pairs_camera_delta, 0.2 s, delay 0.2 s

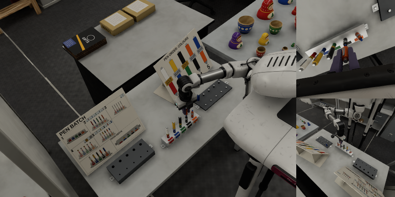R 207 69 1489, 13 63 77, 87 -45 21, 14. Base. Camera 1362, -13 -63 -77

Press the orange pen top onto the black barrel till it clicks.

position x=+1 y=+7 z=+9 rotation rx=-0.3 ry=-2.0 rz=-1.6 grip=-14 | base forward=+0 left=+0 turn_left=+0.0
